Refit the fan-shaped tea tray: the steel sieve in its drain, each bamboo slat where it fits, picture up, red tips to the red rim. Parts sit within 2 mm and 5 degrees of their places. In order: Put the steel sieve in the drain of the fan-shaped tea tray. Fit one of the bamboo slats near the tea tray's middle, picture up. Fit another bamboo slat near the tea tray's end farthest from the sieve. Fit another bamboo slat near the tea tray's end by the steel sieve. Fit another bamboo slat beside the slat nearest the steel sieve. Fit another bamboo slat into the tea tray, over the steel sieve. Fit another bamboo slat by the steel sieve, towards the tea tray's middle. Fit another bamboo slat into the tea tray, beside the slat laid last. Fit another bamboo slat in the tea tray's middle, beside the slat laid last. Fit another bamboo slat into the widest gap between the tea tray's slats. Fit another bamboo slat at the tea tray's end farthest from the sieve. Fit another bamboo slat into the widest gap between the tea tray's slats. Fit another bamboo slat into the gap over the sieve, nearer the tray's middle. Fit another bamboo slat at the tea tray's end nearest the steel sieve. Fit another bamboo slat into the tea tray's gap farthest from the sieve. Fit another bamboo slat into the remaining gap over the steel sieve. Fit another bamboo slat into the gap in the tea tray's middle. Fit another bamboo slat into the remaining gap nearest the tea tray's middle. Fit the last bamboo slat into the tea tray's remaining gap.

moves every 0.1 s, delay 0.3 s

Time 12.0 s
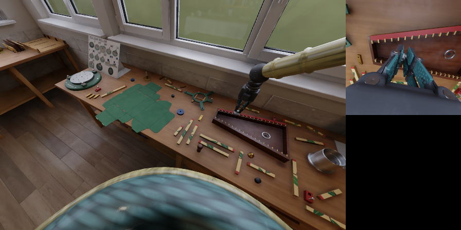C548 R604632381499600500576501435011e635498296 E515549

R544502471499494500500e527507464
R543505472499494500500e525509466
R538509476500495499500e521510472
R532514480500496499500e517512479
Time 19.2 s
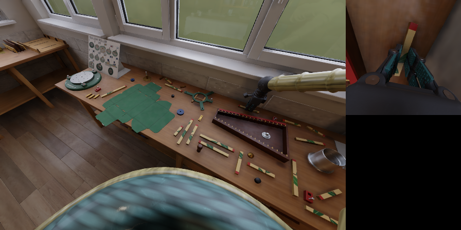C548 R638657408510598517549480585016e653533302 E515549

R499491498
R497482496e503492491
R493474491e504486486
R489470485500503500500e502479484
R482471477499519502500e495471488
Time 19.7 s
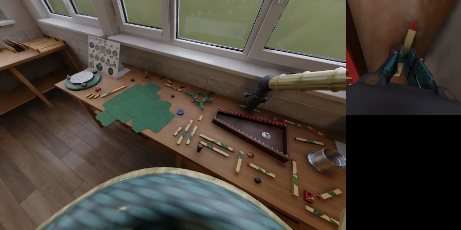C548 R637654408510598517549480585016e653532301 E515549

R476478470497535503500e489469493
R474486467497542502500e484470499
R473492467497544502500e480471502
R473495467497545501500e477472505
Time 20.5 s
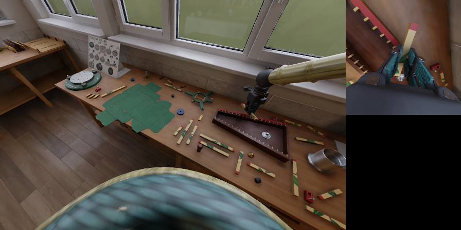C548 R620639385514599503597485518016e645509294 E515549

R486505481499526497500e481489510
R492509488499517498500e488497509
R498512494499509499500
R500509497
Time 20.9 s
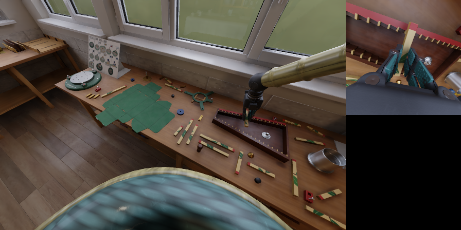C548 R611640372517598492590481460016e633498298 E515549

R500504499500501500500
hold
hold
hold
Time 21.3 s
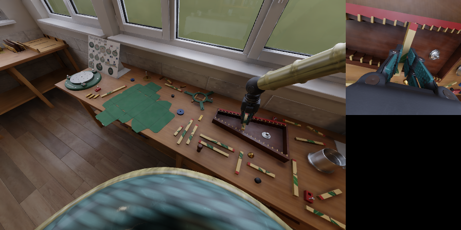C548 R610644370517598490586480453016e631499301 E515549

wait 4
R500502500501500499500
R499505500
R499506500
R500506500
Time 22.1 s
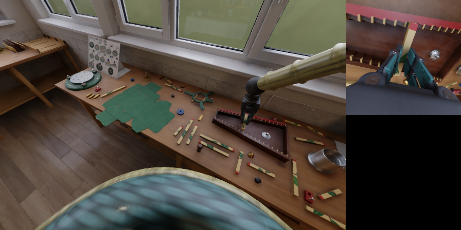C548 R610644370517598491586480453016e631499301 E515549

R500504499
R499503499
R499503499
R500504500
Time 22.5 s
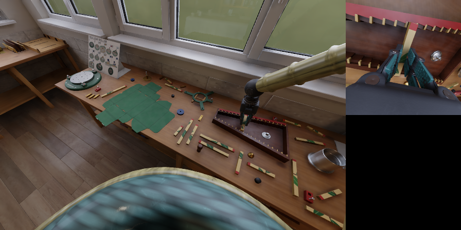C548 R610647370518598491586480453016e630499302 E515549

hold
hold
hold
hold
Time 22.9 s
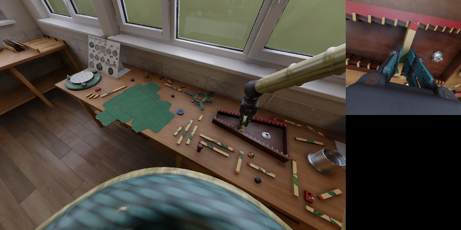C548 R610648370518598491586480453016e629500303 E515549

R500500501
hold
hold
hold
hold
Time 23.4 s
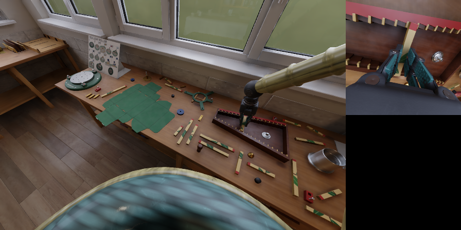C548 R610648370518598491586480453016e629500304 E515549

R500500501
hold
hold
hold
R500500500
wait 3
R500500500500500500510
R500500500500500500505
hold
hold
R499496501
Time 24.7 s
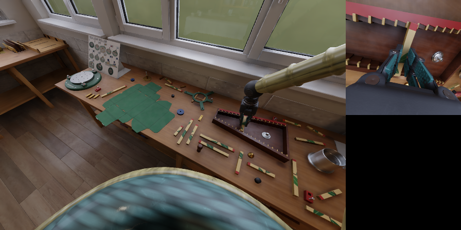C548 R610648370518598491586480453019e629500303 E515549

R498488502500499500500
R502482502500496500500
R515480503501488501500
R530483503501480503500e531504471
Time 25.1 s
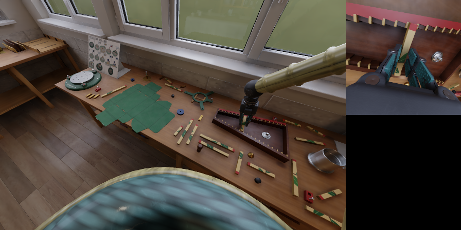C548 R610647370518598491586480453021e629500303 E515549

R544492502500474503500e541513467
R552499502500472502500e541518468
R554500503501471501500e538520468
R553500503501471501500e536521468
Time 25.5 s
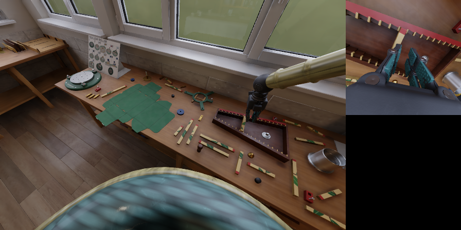C548 R622639372517599497596483479021e641500291 E515549

R553499502501471500500e533522468
R554500502501471499500e530522469
R554500502501471499500e527523470
R553500502502471498500e525524472
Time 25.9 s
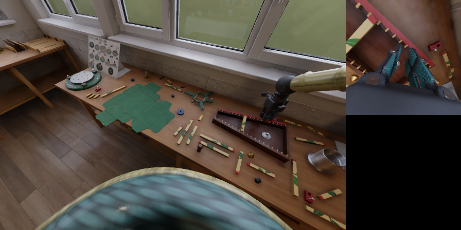C548 R643639373515599504597485517021e654507281 E515549

R552501502502472498500e522524474
R550503503502473497500e519524479
R546507504502475497500e516524484
R538512504502479497500e512522491
